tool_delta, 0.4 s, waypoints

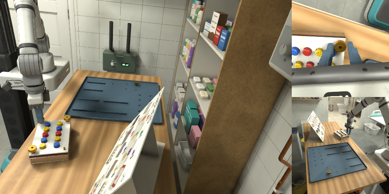R -370 537 696, 0 100 0, -37 0 93, 31. Base. Camera 614, 5 50 86, 99 -10 0

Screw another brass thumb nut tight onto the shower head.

R500500500500500395500
